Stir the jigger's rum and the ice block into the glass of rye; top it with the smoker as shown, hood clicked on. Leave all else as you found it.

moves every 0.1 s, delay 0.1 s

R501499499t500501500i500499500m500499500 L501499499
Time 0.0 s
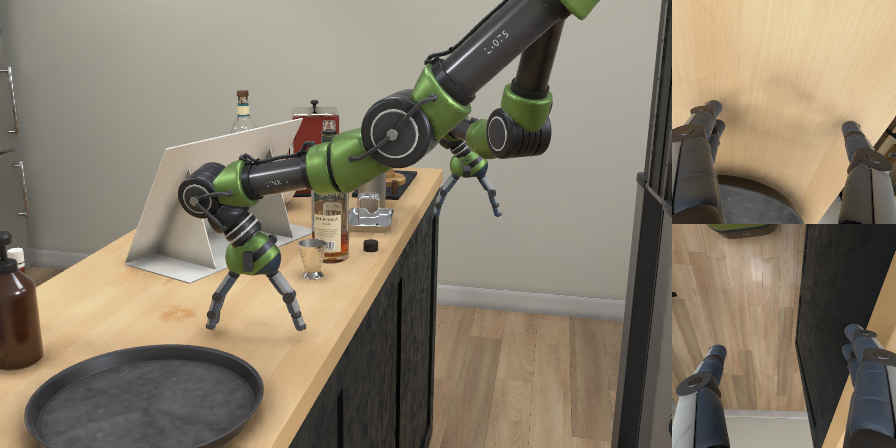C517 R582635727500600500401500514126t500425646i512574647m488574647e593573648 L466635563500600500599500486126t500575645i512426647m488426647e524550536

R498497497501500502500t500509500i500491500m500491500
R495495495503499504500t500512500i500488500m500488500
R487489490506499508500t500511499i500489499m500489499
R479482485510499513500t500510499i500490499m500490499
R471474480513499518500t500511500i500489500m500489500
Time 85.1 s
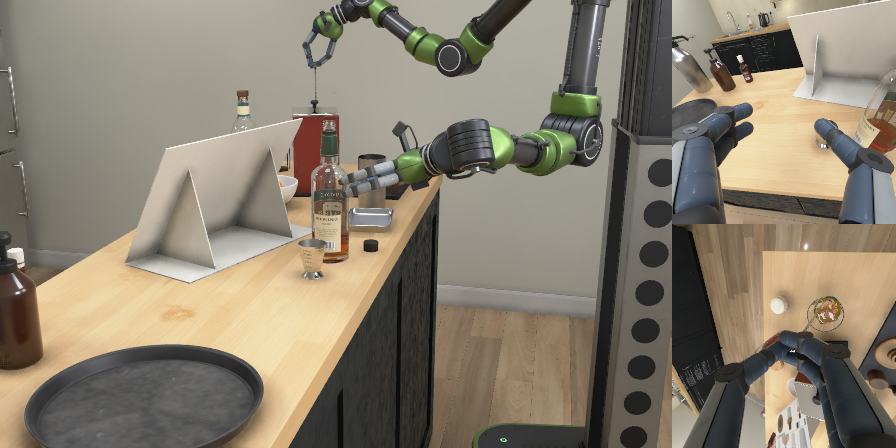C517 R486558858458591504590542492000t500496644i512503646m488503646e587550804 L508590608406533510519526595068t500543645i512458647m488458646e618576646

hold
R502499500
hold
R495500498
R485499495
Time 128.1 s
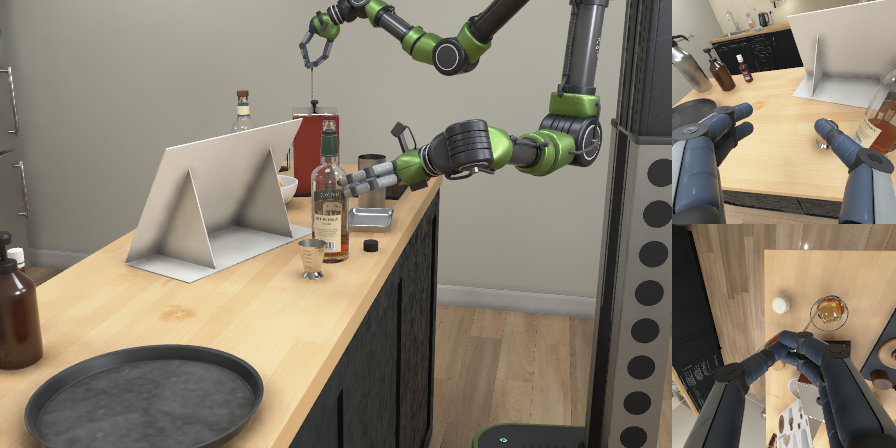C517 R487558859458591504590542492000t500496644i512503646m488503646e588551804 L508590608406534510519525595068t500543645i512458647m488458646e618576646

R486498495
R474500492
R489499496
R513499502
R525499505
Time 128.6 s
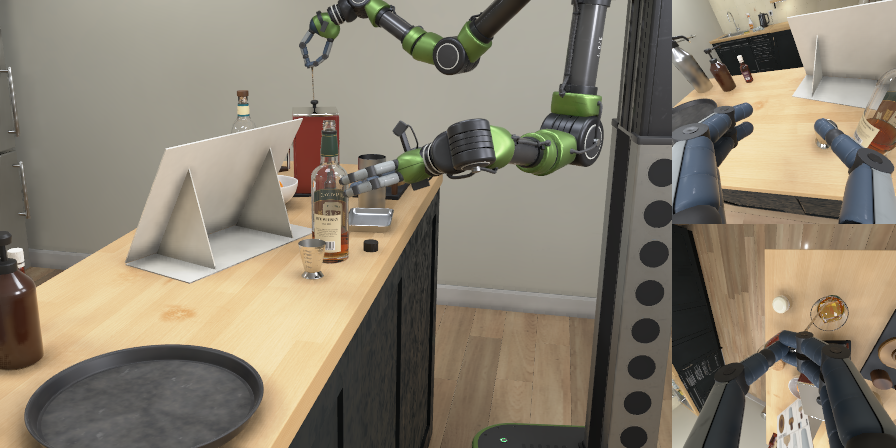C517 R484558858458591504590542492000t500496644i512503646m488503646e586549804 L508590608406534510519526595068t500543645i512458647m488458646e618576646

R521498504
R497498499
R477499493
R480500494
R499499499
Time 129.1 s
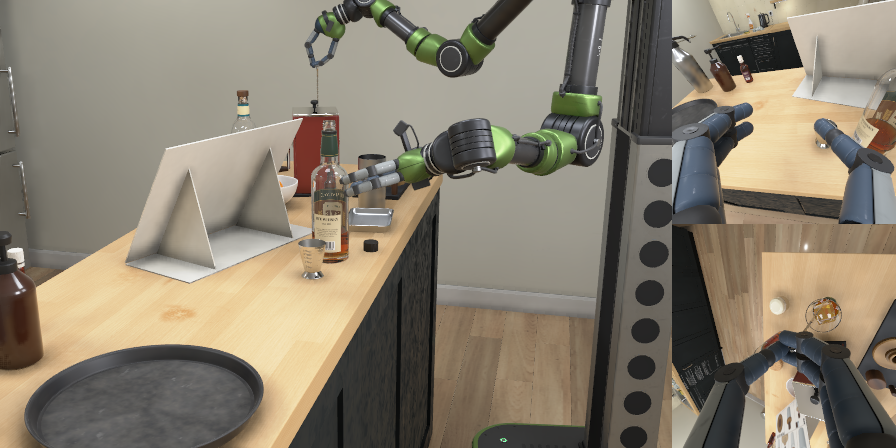C517 R484558858458591504590542492000t500496644i512503646m488503646e585549804 L508589608406533510519526595068t500543645i512458647m488458646e618576646

R520499504
R528498506
R509498502
R486498496
R477499493
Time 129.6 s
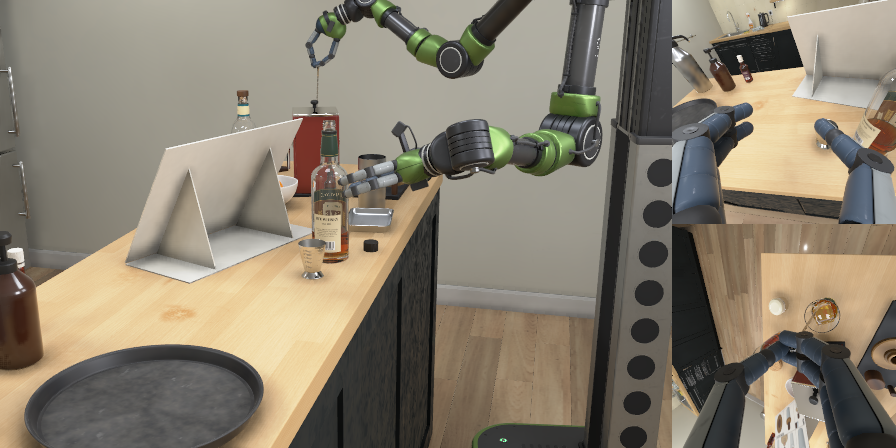C517 R488558859458590504590543492000t500496644i512503646m488503646e587550804 L509589608406533510519526595068t500543645i512458647m488458646e618576646

R486500495
R510499501
R527499506
R519498504
R499498499
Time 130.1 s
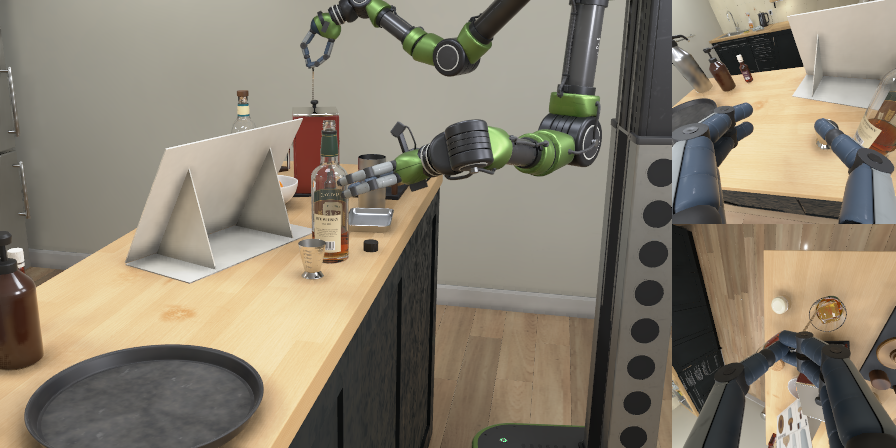C517 R489558859458591504590542492000t500496644i512503646m488503646e588551804 L508590608406533510519526595068t500543645i512458647m488458646e618576646

R481499493
R477500492
R498500498
R520499504
hold
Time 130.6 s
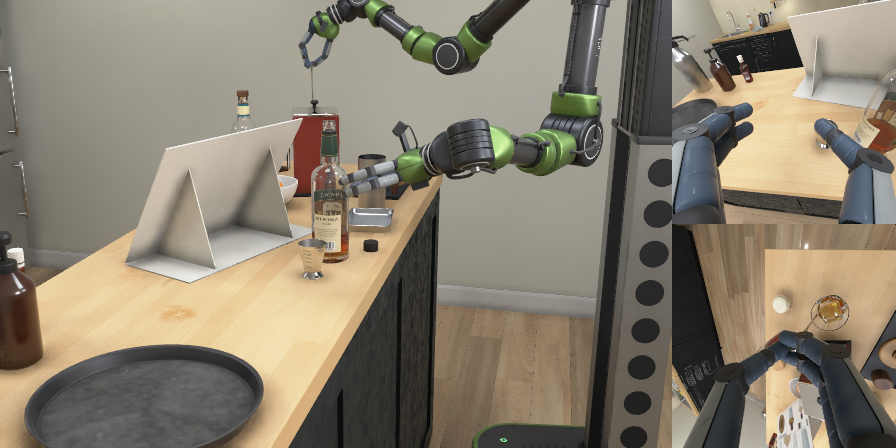C517 R484558858458591504590542492000t500496644i512503646m488503646e586549804 L508590608406534510519526595068t500543645i512458647m488458646e618576646

R513497503
R489498497
R474499492
R486500495
R509499501
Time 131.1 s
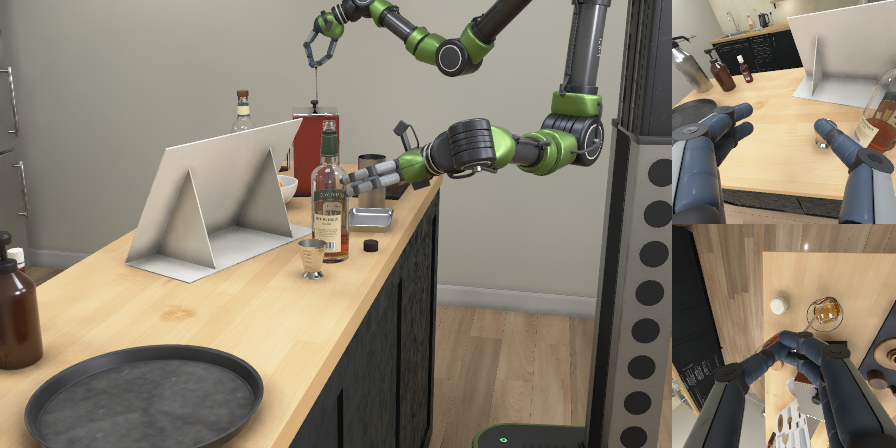C517 R484558858458591504590542492000t500496644i512503646m488503646e585548804 L509589608406533510519526595068t500543645i512458647m488458646e618576646

R524499505
R523498505
R501498500
R479499494
R479500493
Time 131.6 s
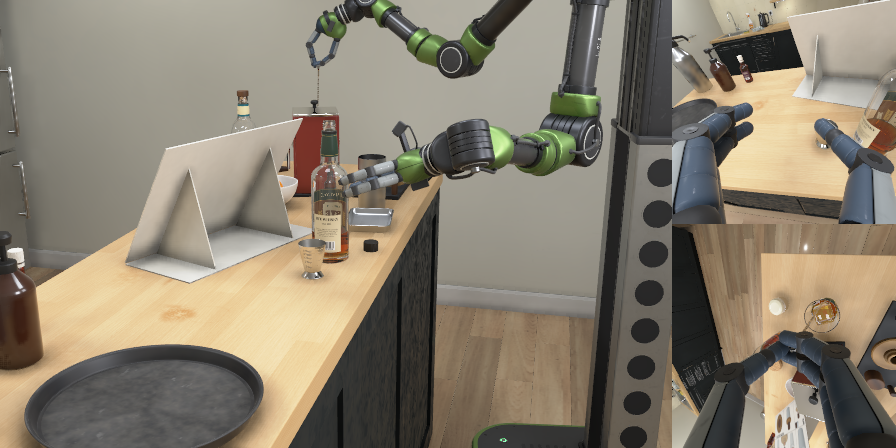C517 R488558859458590504590543492000t500496644i512503646m488503646e587550804 L509589608406533510519526595068t500543645i512458647m488458646e618576646

R494499497
R517499503
R528498506
R514498502
R490498497
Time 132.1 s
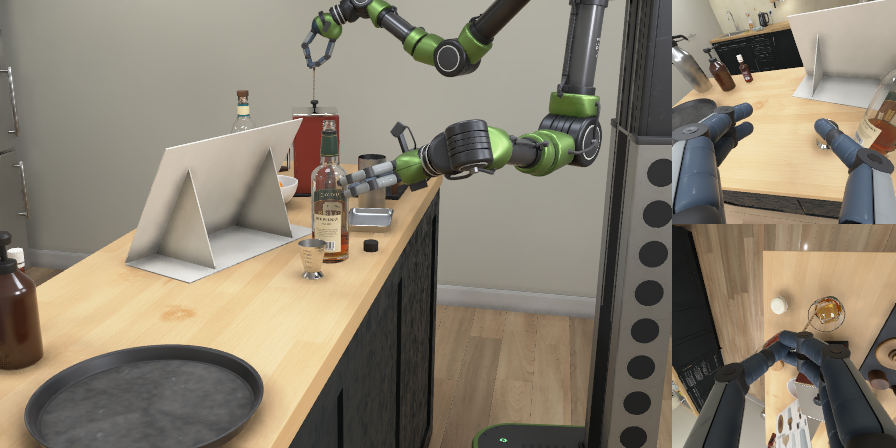C517 R489558859458590504590543492000t500496644i512503646m488503646e588551804 L508590608406533510519526595068t500543645i512458647m488458646e618576646

R478499493
R482500494
R506499500
R526499505
R522498505
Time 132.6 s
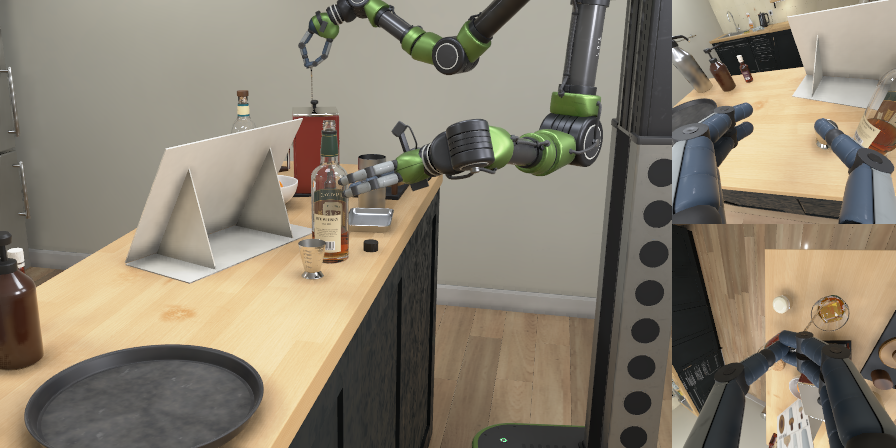C517 R485558858458591504590542492000t500496644i512503646m488503646e587550804 L508590608406534510519526595068t500543645i512458647m488458646e618576646

R505498501
R493499497
hold
hold
hold
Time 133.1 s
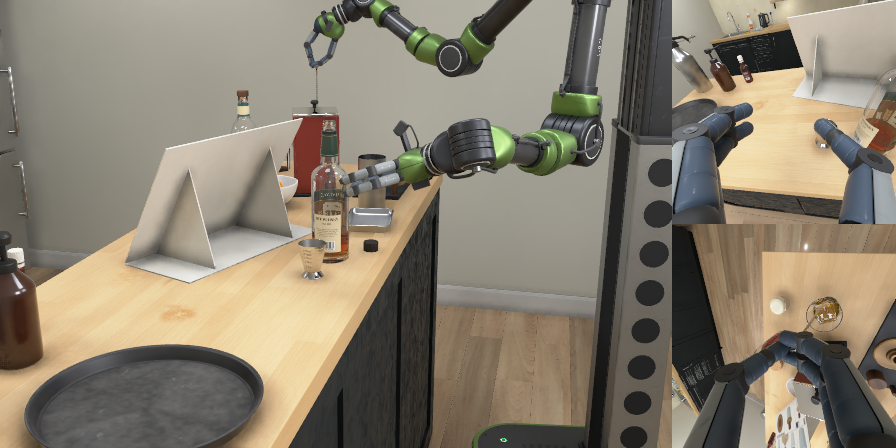C517 R486558859458591504590542492000t500496644i512503646m488503646e587550804 L508590608406533510519526595068t500543645i512458647m488458646e618576646

R501498499
hold
hold
hold
R489500497
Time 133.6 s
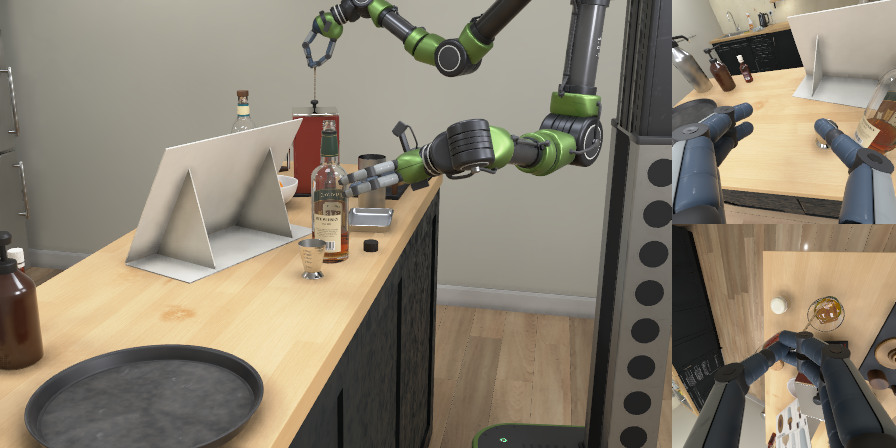C517 R486558859458591504590542492000t500496644i512503646m488503646e587550804 L508589608406533510519526595068t500543645i512458647m488458646e618576646

R482501495
R498501499
R522500505
R529499506
R518498503
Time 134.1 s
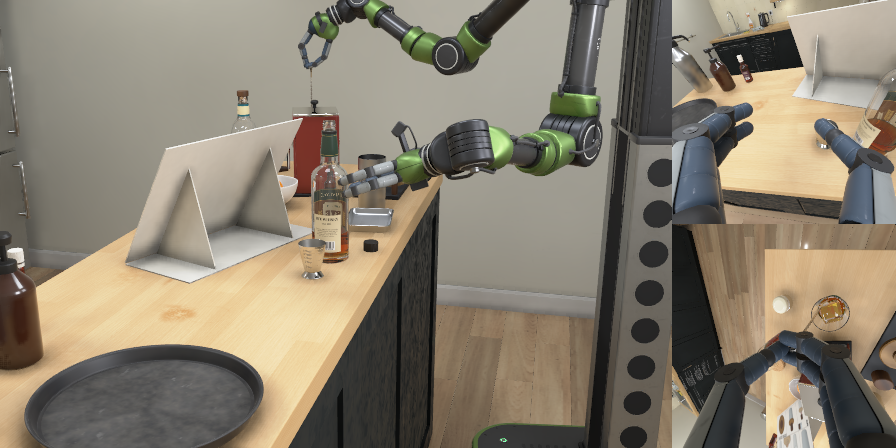C517 R488559859458591504590542492000t500496644i512503646m488503646e588550804 L508590608406533510519526595068t500543645i512458647m488458646e618576646

R491498496
R471499491
R481500494
R505500500
R526499506
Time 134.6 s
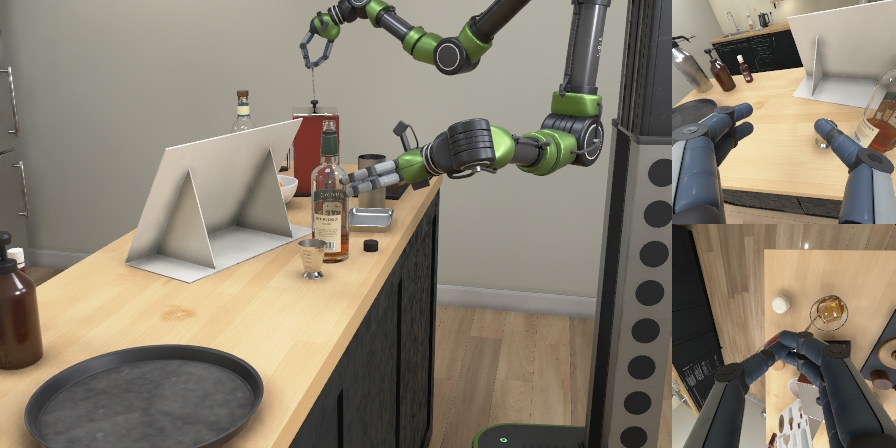C517 R483559858458591504590542492000t500496644i512503646m488503646e585549804 L508590608406533510519526595068t500543645i512458647m488458646e618576646

R530498507
R505498501
R478499493
R473499491
R488500495
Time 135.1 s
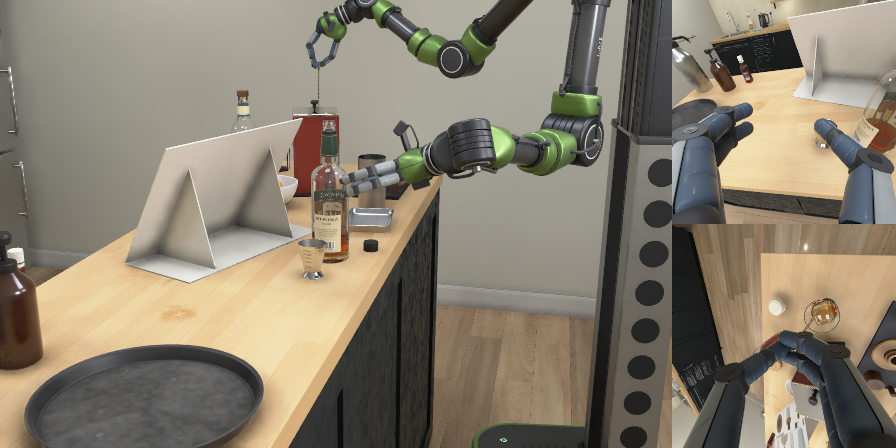C517 R484558858458591504590542492000t500496644i512503646m488503646e585549804 L509589608406533510519526595068t500543645i512458647m488458646e618576646

R516499503
R533498508
R519498504
R493498498
R475499492
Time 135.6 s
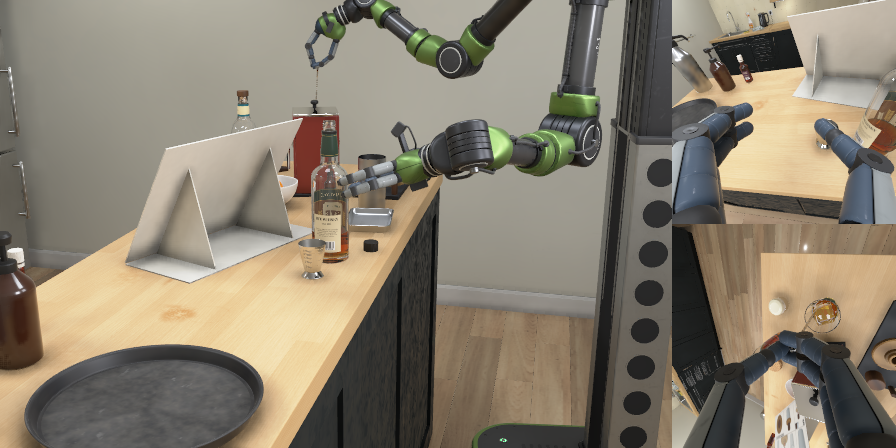C517 R489558860458590504590543491000t500496644i512503646m488503646e588551804 L508589608406533510519526595068t500543645i512458647m488458646e618576646

R476499492
R502500499
R527499506
R528498506
R510498502
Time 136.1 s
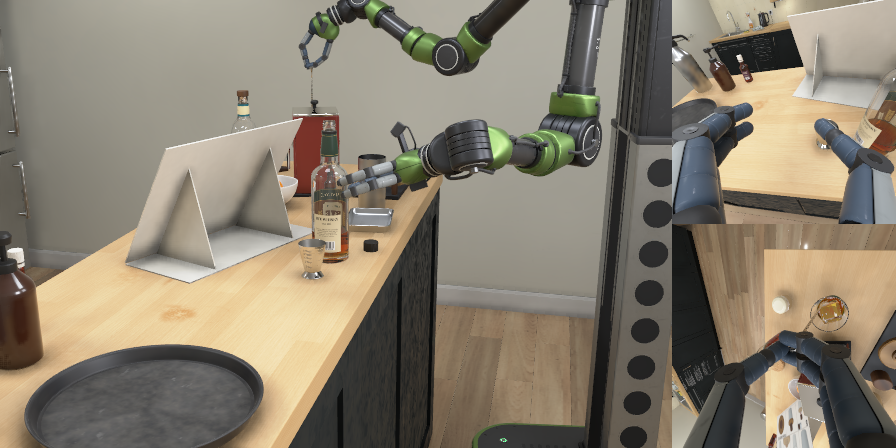C517 R488559859458591504590542492000t500496644i512503646m488503646e588551804 L508590608406533510519525595068t500543645i512458647m488458646e618576646

R483498494
R469499491
R487500495
R515499503
R529499506
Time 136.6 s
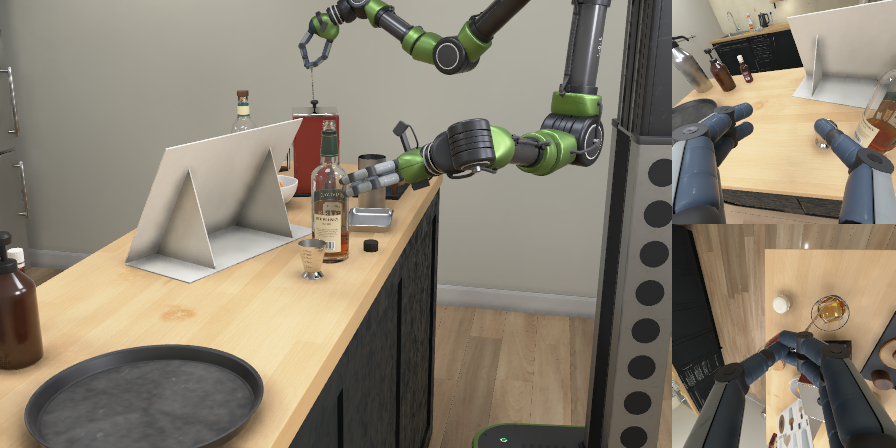C517 R484559858458591504590542492000t500496644i512503646m488503646e586549804 L508590608406534510519525595068t500543645i512458647m488458646e618576646

R524498505
R497498498
R473499492
R477499493
R499500499
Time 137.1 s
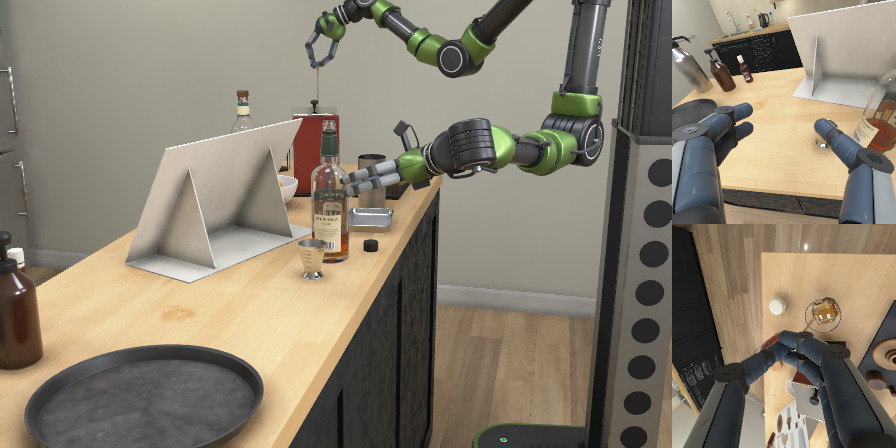C517 R485558858458591504590543492000t500496644i512503646m488503646e585548804 L509589608406533510519526595068t500543645i512458647m488458646e618576646

R523499505
R532498507
R511498502
R483498495
R473499492
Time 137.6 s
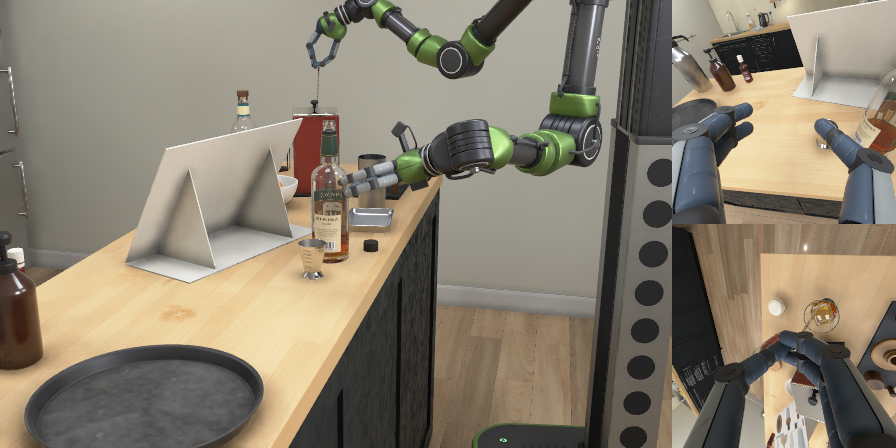C517 R489558860458590504590543491000t500496644i512503646m488503646e588550804 L509589608406533510519526595068t500543645i512458647m488458646e618576646

R483500494
R511500502
R532499507
R523498505
R499497499
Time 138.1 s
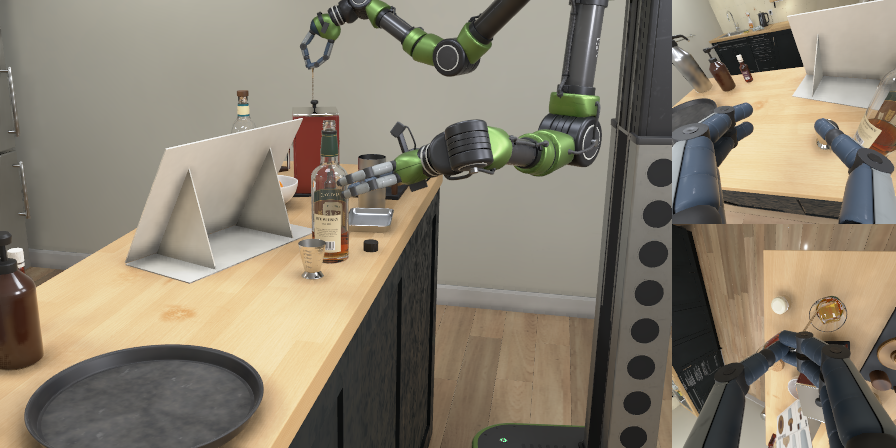C517 R489559860458591504590542491000t500496644i512503646m488503646e589551804 L508590608406533510519526595068t500543645i512458647m488458646e618576646

R477498492
R472499491
R497500498
R524499505
hold
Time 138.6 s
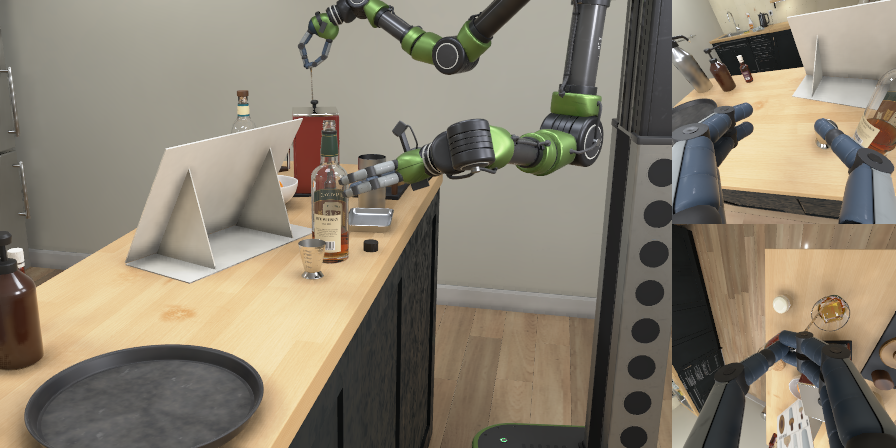C517 R483559858458591504590542492000t500496644i512503646m488503646e586549804 L508590608406534510519526595068t500543645i512458647m488458646e618576646

R515498503
R487498496
R469499491
R483500494
R510500501
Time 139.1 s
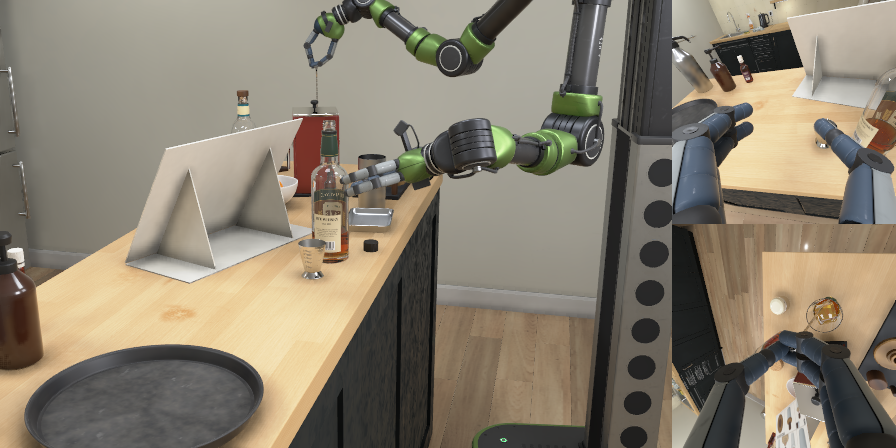C517 R483558858458591504590542492000t500496644i512503646m488503646e585548804 L508589608406533510519526595068t500543645i512458647m488458646e618576646

R528499506
R527498506
R501497500
R475499492
R475499492
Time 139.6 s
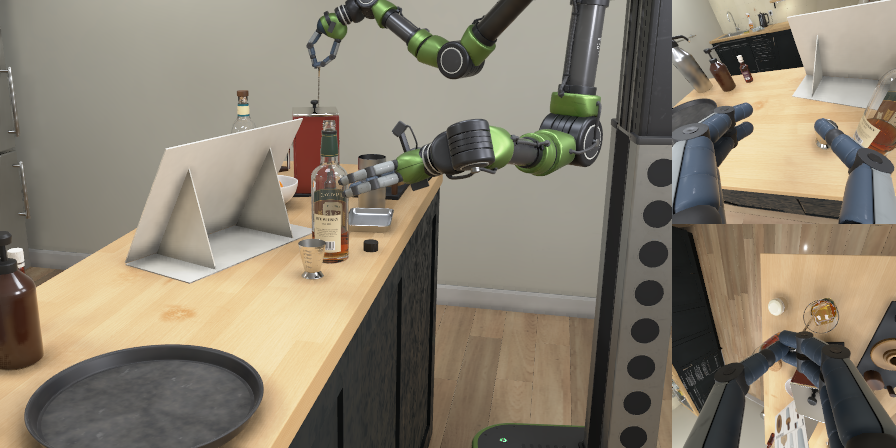C517 R489558859458590504590543492000t500496644i512503646m488503646e587550804 L509589608406533510519526595068t500543645i512458647m488458646e618576646

R493500497
R520499504
R533498507
R515498503
R488498496
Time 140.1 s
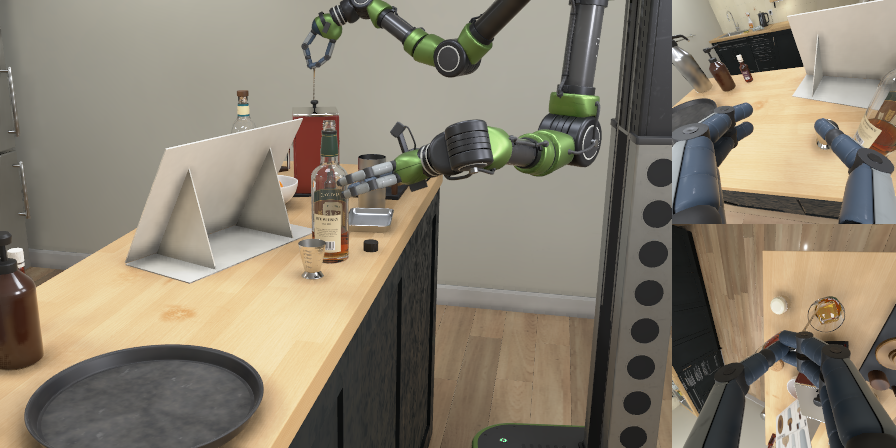C517 R490558860458591504590543491000t500496644i512503646m488503646e589551804 L508590608406533510519526595068t500543645i512458647m488458646e618576646

R473499492
R479500493
R507500501
R530499507
R525498506
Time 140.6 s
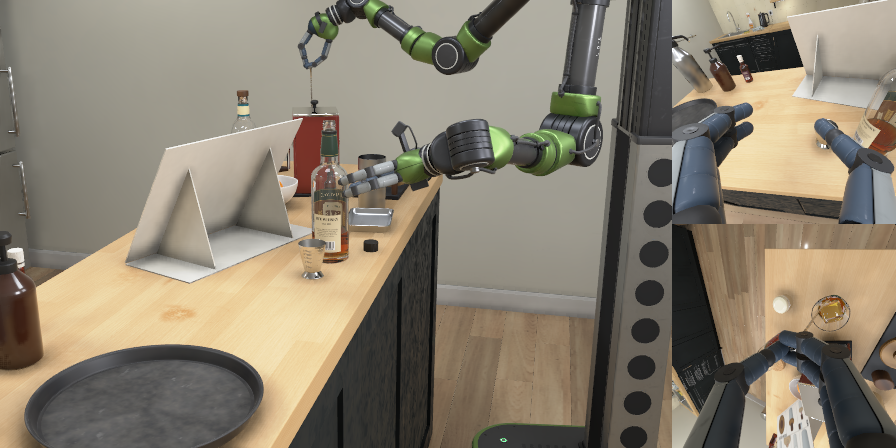C517 R484559858458591504590542492000t500496644i512503646m488503646e587550804 L507590608406534510519525595068t500543645i512458647m488458646e618576646

R506498501
R491499496
hold
hold
hold
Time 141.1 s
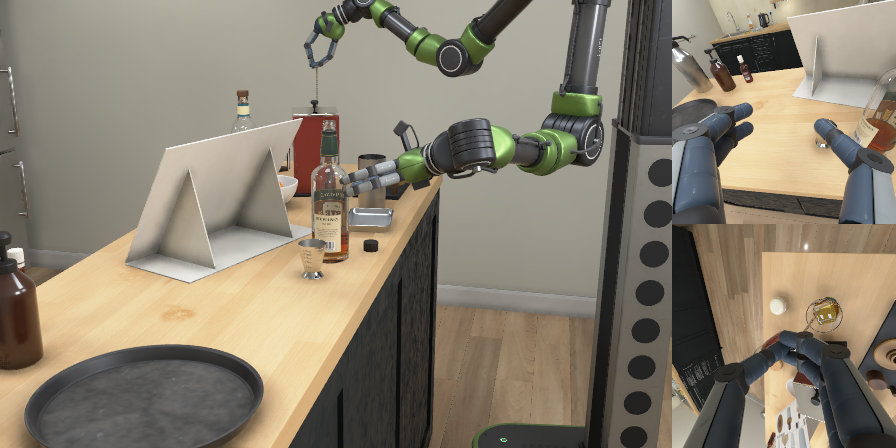C517 R487559859458591504590542492000t500496644i512503646m488503646e587550804 L508590608406533510519526595068t500543645i512458647m488458646e618576646

hold
hold
R503498500
hold
R501499500
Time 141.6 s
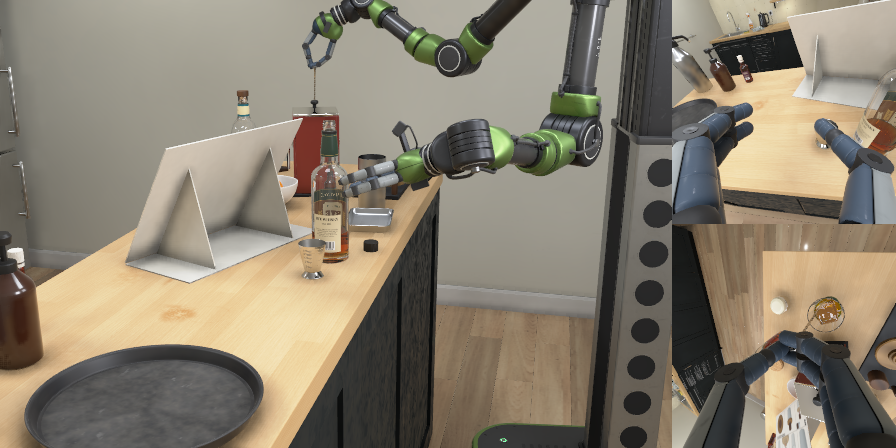C517 R486558859458591504590542492000t500496644i512503646m488503646e587550804 L508589608406533510519526595068t500543645i512458647m488458646e618576646

hold
hold
hold
hold
R490498496
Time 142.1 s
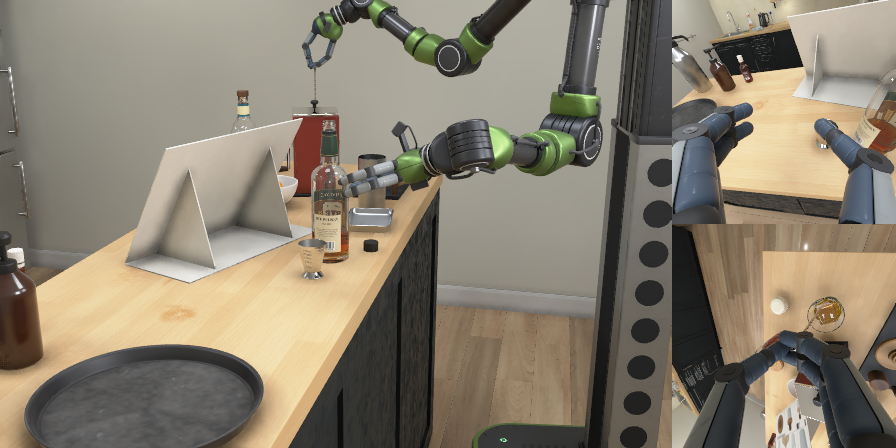C517 R486558859458591504590542492000t500496644i512503646m488503646e587550804 L508590608406533510519526595068t500543645i512458647m488458646e618576646

R483499494
R499499498
R523499505
R528499506
R515498503
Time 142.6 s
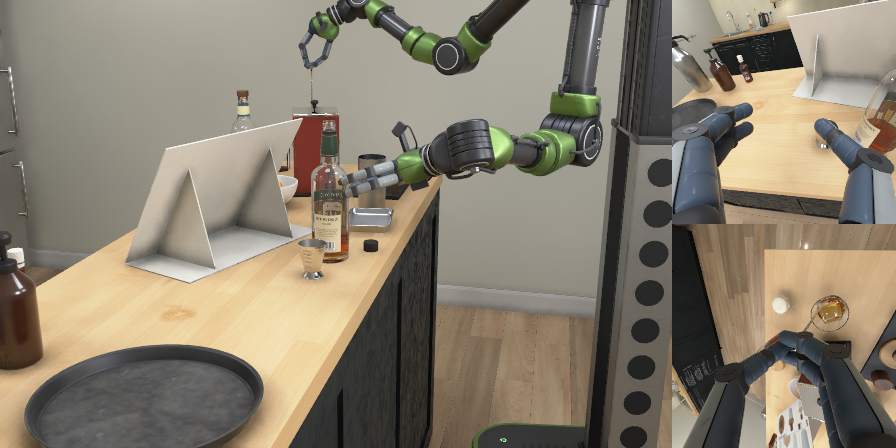C517 R488559859458591504590542492000t500496644i512503646m488503646e588551804 L508590608406533510519526595068t500543645i512458647m488458646e618576646

R488498496
R471499491
R485499494
R511499501
R527499506
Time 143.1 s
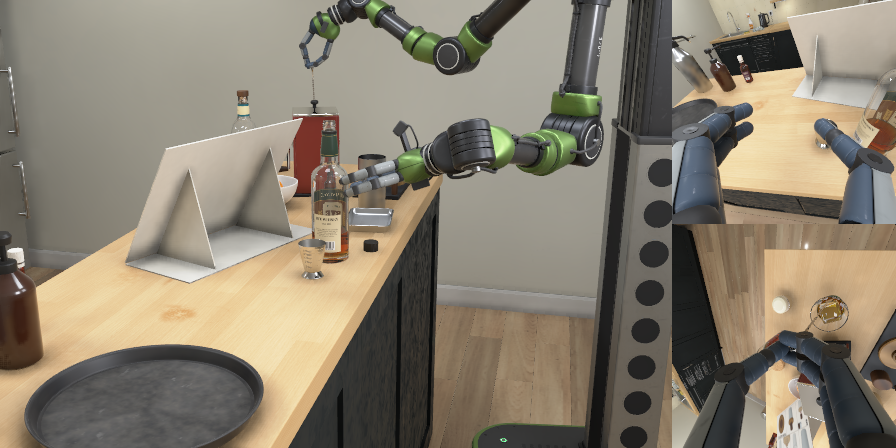C517 R484559858458591504590542492000t500496644i512503646m488503646e586549804 L508590608406534510519526595068t500543645i512458647m488458646e618576646

hold
R498498499
R474499492
R478500493
R499500498
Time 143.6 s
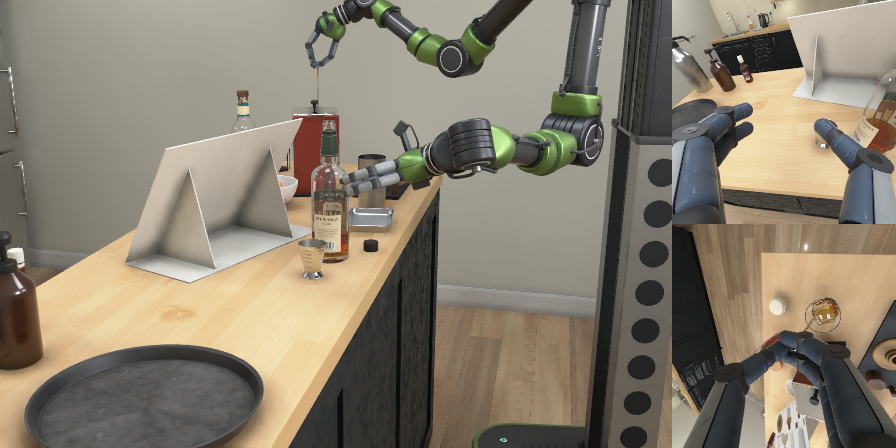C517 R485558859458591504590543492000t500496644i512503646m488503646e585548804 L509589608406533510519526595068t500543645i512458647m488458646e618576646

R522499505
R531498507
R509498502
R482498494
R474499492
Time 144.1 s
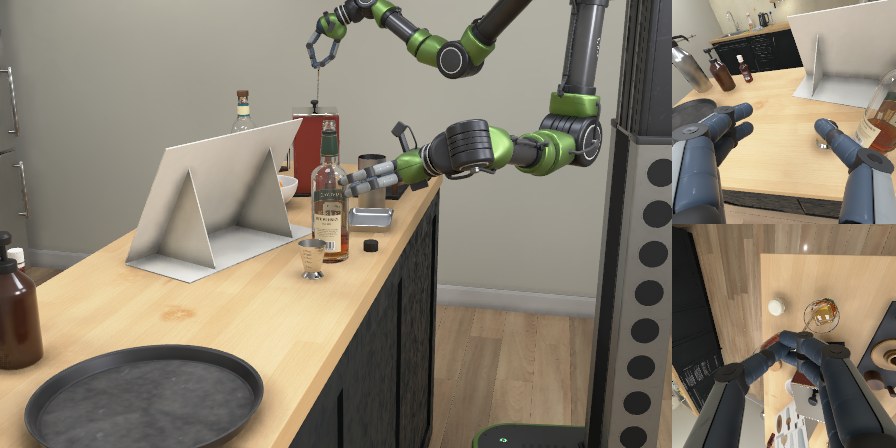C517 R488558859458590504590543492000t500496644i512503646m488503646e587550804 L509589608406533510519526595068t500543645i512458647m488458646e618576646

R487499495
R514500503
R532499507
R519498504
R493498497
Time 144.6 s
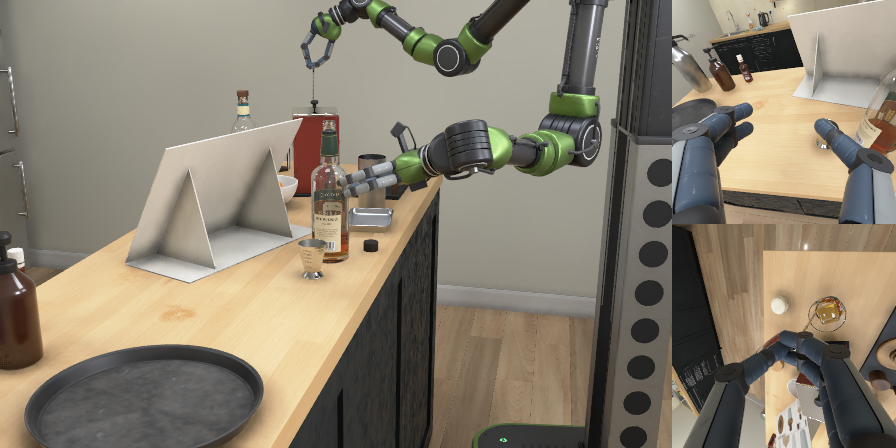C517 R488559859458591504590542492000t500496644i512503646m488503646e589551804 L508590608406534510519525595068t500543645i512458647m488458646e618576646

R476498492
R477500493
R504500500
R528499506
R525498505
